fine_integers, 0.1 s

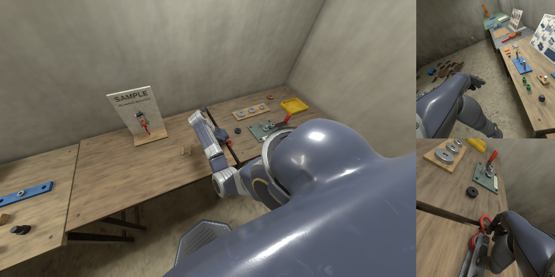R 443 -380 860, 0 0 -100, -52 -86 0, 15, tips 17 26 107, 17 67 108, 7 44 72, -10 39 62, -22 39 56. L 342 480 1230, 25 8 -97, -3 -100 -9, 96, tips 15 12 123, 21 -106 124, 4 -106 125, -13 -107 122, -28 -104 102. Base. Head -36 53. Camera 93 -43 1523, 49 -36 -80, -59 -81 0
44334,-37975,86031,30244,-8417,28,1479,1719,2609,10657,1708,6745,10829,657,4430,7157,-961,3928,6186,-2150,3908,5576,34182,47968,123039,-30331,557,-3807,9600,1504,1200,12308,2110,-10566,12424,399,-10619,12530,-1254,-10689,12155,-2815,-10437,10222,0,0,0,-6346,9197

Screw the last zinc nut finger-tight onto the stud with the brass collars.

44272,-38137,85936,31328,-1895,12,1484,1709,2611,10685,1696,6731,10819,657,4382,7319,-963,3988,6317,-2076,3823,5789,34120,47971,123051,-30321,559,-3819,9600,1501,1195,12310,2110,-10563,12425,399,-10616,12531,-1257,-10691,12154,-2816,-10435,10223,13,-2,-1,-6342,9197
